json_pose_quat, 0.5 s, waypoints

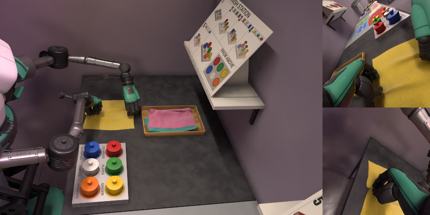R 387 293 794, 0 3 -100, 23 97 3, 0, tips 16 45 121, 21 58 124, 4 56 124, -13 55 122, -28 57 110. L 576 309 796, 1 -1 -100, -27 96 -1, 26, tips 15 -26 124, 21 -67 125, 4 -67 125, -12 -68 122, -28 -70 109. Base. Camera 544 -732 1694, 15 76 -64, 99 -11 10
{"right": {"position": [0.387, 0.293, 0.794], "rotation": [0.001, -0.118, -0.993, -0.014], "gripper": 0.000, "thumb": [0.016, 0.045, 0.121], "index": [0.021, 0.058, 0.124], "middle": [0.004, 0.056, 0.124], "ring": [-0.013, 0.055, 0.122], "little": [-0.028, 0.057, 0.110]}, "left": {"position": [0.576, 0.309, 0.796], "rotation": [0.006, -0.136, 0.991, -0.005], "gripper": 0.026, "thumb": [0.015, -0.026, 0.124], "index": [0.021, -0.067, 0.125], "middle": [0.004, -0.067, 0.125], "ring": [-0.012, -0.068, 0.122], "little": [-0.028, -0.070, 0.109]}, "base": [0.000, 0.000, 0.000]}

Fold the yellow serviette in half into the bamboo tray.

{"right": {"position": [0.387, 0.293, 0.790], "rotation": [0.000, -0.118, -0.993, -0.013], "thumb": [0.017, 0.055, 0.117], "index": [0.020, 0.047, 0.121], "middle": [0.004, 0.052, 0.123], "ring": [-0.013, 0.053, 0.122], "little": [-0.028, 0.055, 0.110]}, "left": {"position": [0.575, 0.315, 0.812], "rotation": [0.006, -0.132, 0.991, -0.005], "gripper": 0.038, "thumb": [0.015, -0.020, 0.124], "index": [0.021, -0.074, 0.125], "middle": [0.004, -0.074, 0.125], "ring": [-0.013, -0.074, 0.122], "little": [-0.028, -0.077, 0.109]}}
